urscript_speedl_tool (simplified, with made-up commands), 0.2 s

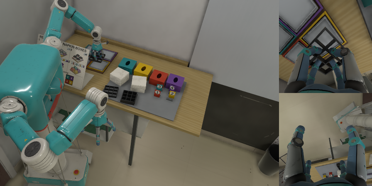R -108 887 638, 0 100 0, -10 0 99, 126, tips 0 -73 124, 73 0 123, 0 73 123, -72 0 123. L -231 1098 1490, -1 100 0, 97 1 -24, 31, tips 0 21 123, 22 0 123, 0 -23 123, -23 0 123. Base. Camera 2023, 7 70 71, 100 -9 0

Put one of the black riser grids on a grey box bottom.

right: speedl(in_tool([0.000, 0.000, 0.000, 0.00, 0.00, 0.00]), a=5)
right: rq_move(1)
right: set_thumb([0.000, 0.000, 0.000])
right: set_index([0.000, 0.000, 0.000])
right: set_middle([0.000, 0.000, 0.000])
right: set_ring([0.000, 0.000, 0.000])
left: speedl(in_tool([0.052, -0.240, 0.004, -0.01, -0.01, 0.11]), a=5)
left: rq_move(222)
left: set_thumb([0.000, 0.000, 0.000])
left: set_index([0.000, 0.000, 0.000])
left: set_middle([0.000, 0.000, 0.000])
left: set_ring([0.000, 0.000, 0.000])
set_base([0.000, 0.000, 0.00])
